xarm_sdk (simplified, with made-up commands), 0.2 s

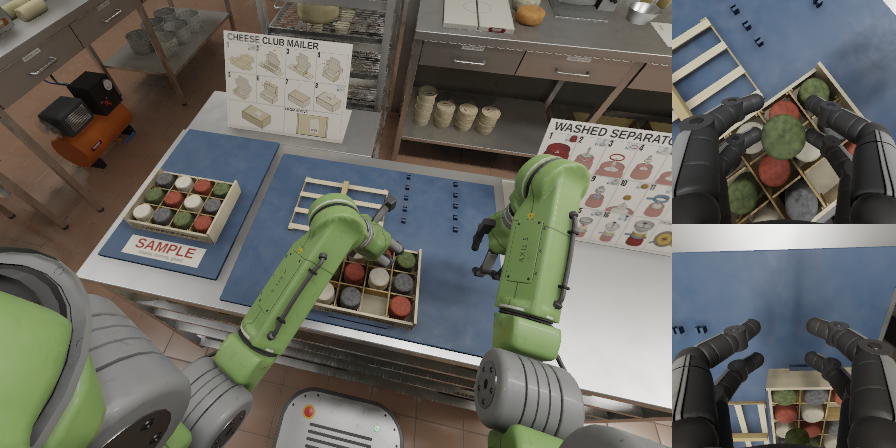R 481 -242 128, 0 0 -100, -100 0 0, 41, tips 19 -29 146, 18 29 147, -18 29 147, -18 -29 147. L 472 -13 136, 44 -33 -83, -61 -79 -1, 37, tips 19 26 147, 18 -26 147, -18 -29 147, -18 29 147. Base. Head 12 56. Camera 102 14 741, 55 12 -83, 21 -98 0
right.set_servo_cartesian([481.0, -242.1, 128.1, -180.0, 0.1, -90.3])
right.set_gripper_position(278)
right.move_thumb(18.8, -28.7, 146.4)
right.move_index(18.4, 28.5, 146.5)
right.move_middle(-18.4, 28.7, 146.6)
right.move_ring(-18.4, -29.0, 146.6)
left.set_servo_cartesian([472.0, -13.0, 136.1, -179.5, -33.5, -37.8])
left.set_gripper_position(248)
left.move_thumb(18.6, 26.5, 146.5)
left.move_index(18.4, -26.3, 146.9)
left.move_middle(-18.4, -29.4, 147.0)
left.move_ring(-18.4, 29.3, 147.1)
base.move(0.0, 0.0, 0.0)
head.move(11.9, 56.0)

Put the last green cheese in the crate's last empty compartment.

right.set_servo_cartesian([481.1, -242.2, 128.1, -179.9, 0.1, -90.3])
right.set_gripper_position(279)
right.move_thumb(18.8, -28.8, 146.4)
right.move_index(18.4, 28.6, 146.4)
right.move_middle(-18.4, 28.8, 146.6)
right.move_ring(-18.4, -29.1, 146.5)
left.set_servo_cartesian([416.2, -23.0, 130.5, -180.0, -33.1, -42.0])
left.set_gripper_position(249)
left.move_thumb(18.6, 26.9, 146.6)
left.move_index(18.4, -26.7, 147.0)
left.move_middle(-18.4, -15.9, 144.0)
left.move_ring(-18.4, 15.8, 144.1)
base.move(0.1, 0.1, 0.0)
head.move(12.1, 56.0)
